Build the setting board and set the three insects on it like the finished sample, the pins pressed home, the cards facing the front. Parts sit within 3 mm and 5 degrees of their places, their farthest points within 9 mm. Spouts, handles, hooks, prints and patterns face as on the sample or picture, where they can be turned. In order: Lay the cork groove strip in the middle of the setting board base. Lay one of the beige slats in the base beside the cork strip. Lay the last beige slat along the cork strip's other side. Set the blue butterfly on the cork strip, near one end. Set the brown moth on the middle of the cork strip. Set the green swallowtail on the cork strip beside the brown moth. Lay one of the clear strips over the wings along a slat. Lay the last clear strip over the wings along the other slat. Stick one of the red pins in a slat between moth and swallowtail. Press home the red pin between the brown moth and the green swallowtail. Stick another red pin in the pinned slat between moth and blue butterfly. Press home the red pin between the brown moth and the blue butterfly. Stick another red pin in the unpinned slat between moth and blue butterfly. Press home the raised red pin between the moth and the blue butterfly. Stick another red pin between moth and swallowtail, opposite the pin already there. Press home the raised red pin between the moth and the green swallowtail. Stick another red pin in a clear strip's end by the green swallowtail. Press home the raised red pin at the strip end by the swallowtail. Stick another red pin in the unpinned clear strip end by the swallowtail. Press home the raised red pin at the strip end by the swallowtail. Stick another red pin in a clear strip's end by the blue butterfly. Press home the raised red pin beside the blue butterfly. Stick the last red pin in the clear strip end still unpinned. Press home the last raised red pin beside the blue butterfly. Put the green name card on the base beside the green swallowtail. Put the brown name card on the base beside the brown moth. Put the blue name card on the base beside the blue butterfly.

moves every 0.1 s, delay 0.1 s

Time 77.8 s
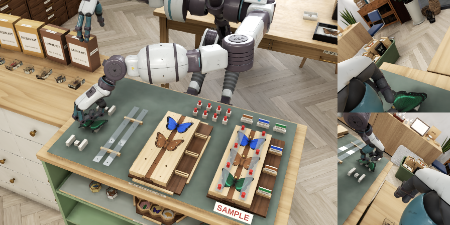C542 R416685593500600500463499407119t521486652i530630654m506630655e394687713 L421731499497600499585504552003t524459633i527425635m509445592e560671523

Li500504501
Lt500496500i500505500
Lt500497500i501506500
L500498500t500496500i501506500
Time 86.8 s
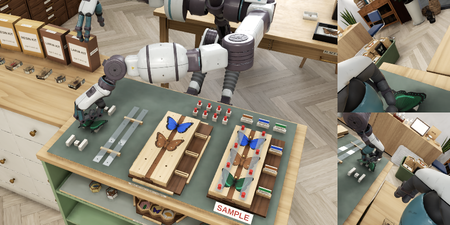C542 R416685593500600500463499407119t521486652i530630654m506630655e394687713 L421731500497600498585504552000t524454633i527432636m509446593e560670524

Lt501495498m500501496
hold
Li500503499m500500496
Lm500500496
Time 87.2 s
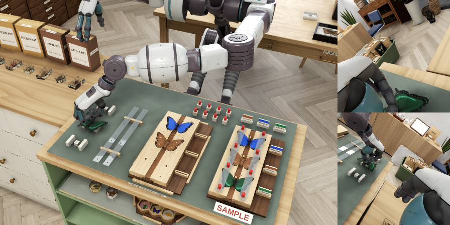C542 R416685593500600500463499407119t521486652i530630654m506630655e394687713 L421731499497600498585504552000t524452632i528432635m509447589e560670524

Lm500500496
L500499500m500500496
L500493500t501497499m500500496
L501486499m500500496
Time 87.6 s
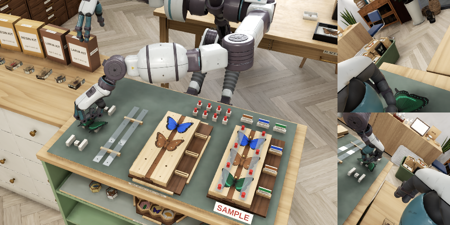C542 R416685593500600500463499407119t521486652i530630654m506630655e394687713 L421731500497600498585504552000t524452632i527432635m509446584e560670524

L504482497t500497499m500499497
L508483494
L515485487
L523487481500500499500i501503498m500499498e521493494
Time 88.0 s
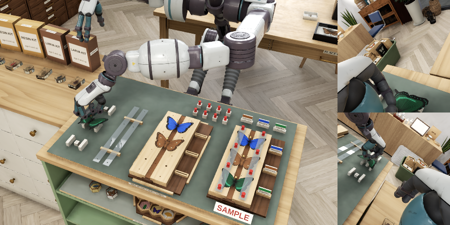C542 R416685593500600500463499407119t521486652i530630654m506630655e394687713 L423724498497600498585504552000t524452632i527433635m509445581e563667523

L533491473e528492492
L539493468500499499500
L543495465
L544499466t501498499i500502499m500500501
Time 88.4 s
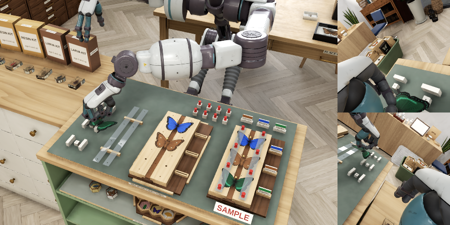C542 R416685593500600499463499407119t521486652i530630654m506630655e394687713 L436720486498600498585503553000t524452632i528433635m509445579e576666519

L544500465500500499500t501499500m500500503e535502492
L543500464m500501504e533500494
L543499465500499498500t500499500m500501504e530503495
L544500465i500501500e530503496
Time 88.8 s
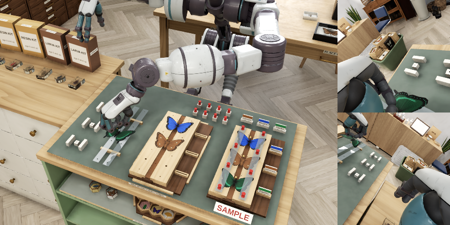C542 R416685593500600499463499407119t521486652i530630654m506630655e394687713 L454720472498600497585503553000t525452633i528433635m509445582e590667516

L544501465e531505497
L544501465500500499500e530505498
L542503467t500498499i500502499m500500501e525505498
L538502470500500499500
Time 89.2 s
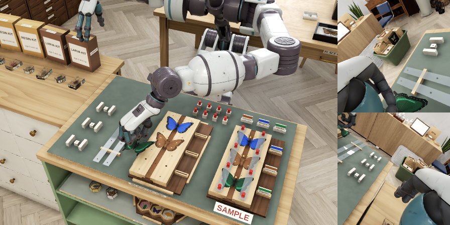C542 R416685593500600499463499407119t521486652i530630654m506630655e394687713 L472721457500600497584501553000t524452633i527433635m509446584e602669515

L531503476
L523503482499500499500
L514506489
L506507495
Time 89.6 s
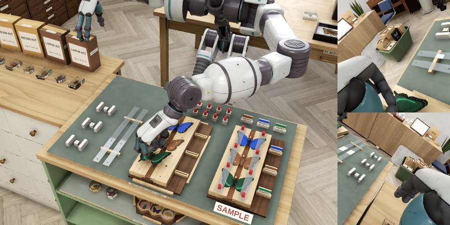C542 R416685593500600500463499407119t521486652i530630654m506630655e394687713 L484722448501600497584501553000t524452633i527433635m509446584e608671515

L502505498
hold
hold
hold
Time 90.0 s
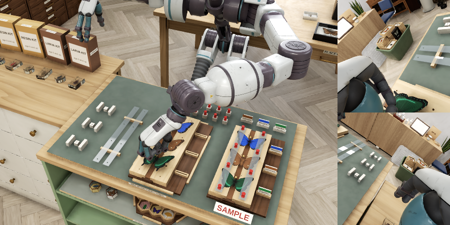C542 R416685593500600500463499407119t521486652i530630654m506630655e394687713 L485723447501600497585501553000t524452633i527433635m509446584e608672514

L500500501502496503500
L501500501503493506500
L502500501503491508500
L502500500503492508500e514502501
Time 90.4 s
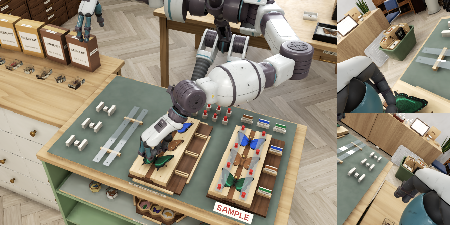C542 R416685593500600500463500407119t521486652i530630654m506630655e394687713 L485723447495600500580504560000t524452633i527433635m509446584e612673514

L501500501503493507500
L501501501502494506500
L500503501
L500505500
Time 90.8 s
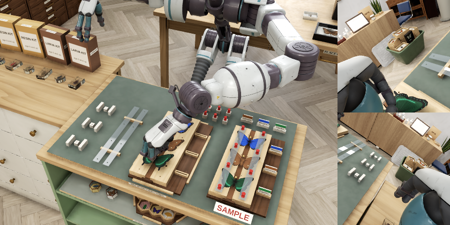C542 R416685593500600500463499407119t521486652i530630654m506630655e394687713 L485724448486599502574509567000t524452633i527433635m509446584e615674515

L500505500
L500505500501500500500
L500505500
L500505500
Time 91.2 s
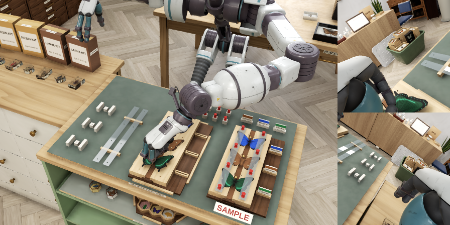C542 R416685593500600500463499407119t521486652i530630654m506630655e394687713 L485726448486599503574508567000t524452633i527433635m509446584e615675515

L500505500
L500506500
L500508500
L500509500t500497499i500502499m500499499
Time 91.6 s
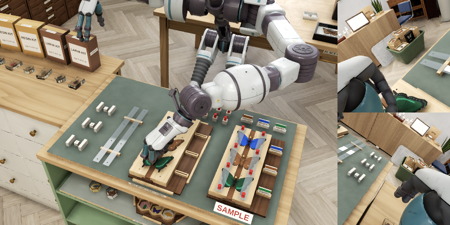C542 R416685593500600500463499407119t521486652i530630654m506630655e394687713 L485727448486599503574509567000t524452632i528433635m509446584e615676514

L501509499i500503499m500499498
L501508499m500499497
Lt501497499m500500497
Lm500500497
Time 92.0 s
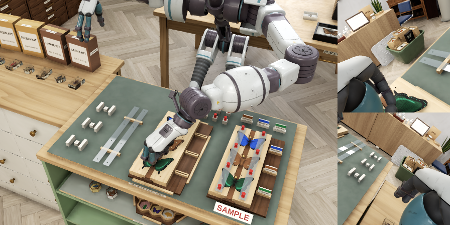C542 R416685593500600500463499407119t521486652i530630654m506630655e394687713 L485728448486599503574509567000t524451632i528433635m509445582e615677514

Lm500500497
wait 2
L500503500t500499500i500501500m500500501
L500501500t500501500i500499500
L500500500
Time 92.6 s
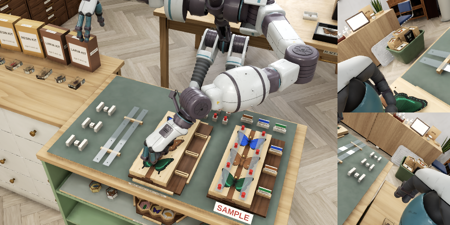C542 R416685593500600500463499407119t521486652i530630654m506630655e394687713 L485728448486599503574509567000t524452632i528433635m509445579e615677514

Lt500502500i500499500
Li500499500
Lt500504500i499496500
L500495500t500507500i499491500m500501504
L498489501499501500500t500511501i498489500m500500507e500491501
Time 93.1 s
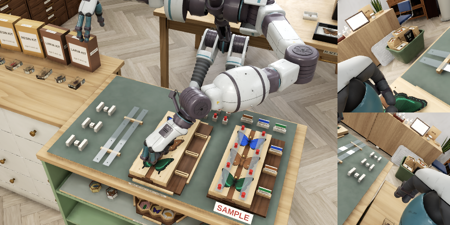C542 R416685593500600500463499407119t521486652i530630654m506630655e394687713 L485728448487599503574508567000t524456632i527428635m509445581e615677514

L492488506499507500500i499491500m500500507
L485492511499513500500m500500507
L480498514499517499500m500501506
L478498516498519499500
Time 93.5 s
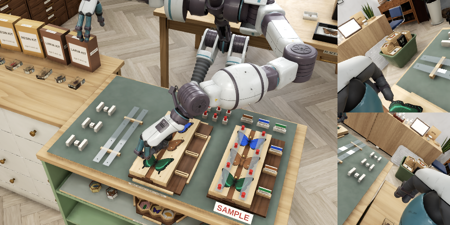C542 R416685593500600500463499407119t521486652i530630654m506630655e394687713 L480724452487599503583509554012t524464633i526419635m509446590e612677514

L477499517498521499500m499500503
L477500517499521499500
L477500516499520499500e474507500
L477500517498520499500
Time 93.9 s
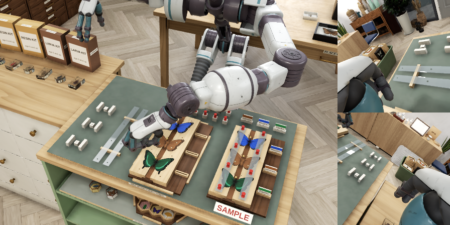C542 R416685593499600500463499407119t521486652i530630654m506630655e394687713 L471724459490599504596509528012t524465633i526419635m508446593e602681514

L477501517498520499500
L477502517499520499500
L477503517499520499500
L477505517498520499500
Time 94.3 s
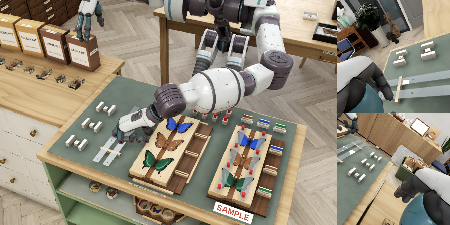C542 R416685593499600500463500407119t521486652i530630654m506630655e394687713 L462725466492600504600508499012t524465633i526419635m508446593e590684515

L479508516498520499500e464505505
L480511515498520499500e464504507
L483517513498520499500
L487521511499518499500
